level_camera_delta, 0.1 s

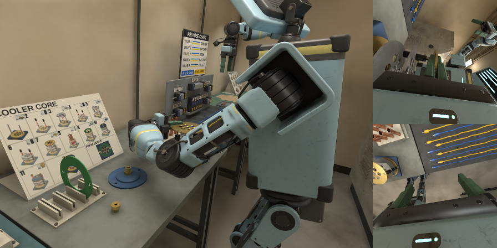R 225 88 1239, 0 100 0, 46 0 89, 110. L -1 330 956, 85 0 53, -1 -100 1, 3. Base. Camera 493, 3 32 95, 100 -9 0

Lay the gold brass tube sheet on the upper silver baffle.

L500500500500500499497 B500500500
